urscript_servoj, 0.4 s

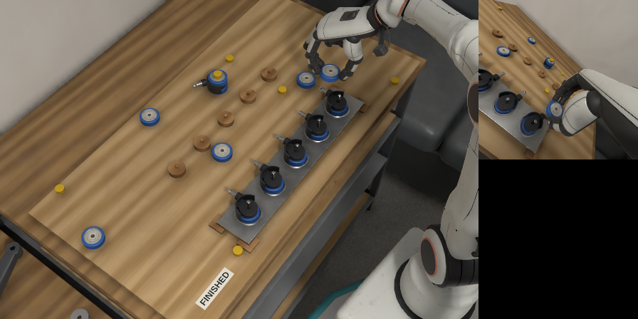R joints 39 7 107 26 57 -94, 555 -240 124, 2 -1 -100, 96 28 2, 42, tips 21 35 176, 34 97 178, 9 98 178, -14 61 80, -31 59 72. Torso joints 379. Base. Camera 5 650 1190, 40 -41 -82, -72 -69 -1
servoj([0.6783, 0.1182, 1.8748, 0.4540, 1.0015, -1.6350])
rq_move(177)
set_thumb([0.021, 0.035, 0.176])
set_index([0.034, 0.097, 0.178])
set_middle([0.009, 0.098, 0.178])
set_ring([-0.014, 0.061, 0.080])
set_little([-0.031, 0.059, 0.072])
set_torso([0.379])
set_base([0.000, 0.000, 0.0000])

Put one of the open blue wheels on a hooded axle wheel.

servoj([0.7289, 0.0682, 1.9159, 0.4217, 1.0782, -1.7037])
rq_move(205)
set_thumb([0.022, 0.049, 0.174])
set_index([0.033, 0.091, 0.176])
set_middle([0.009, 0.091, 0.176])
set_ring([-0.015, 0.061, 0.080])
set_little([-0.030, 0.058, 0.073])
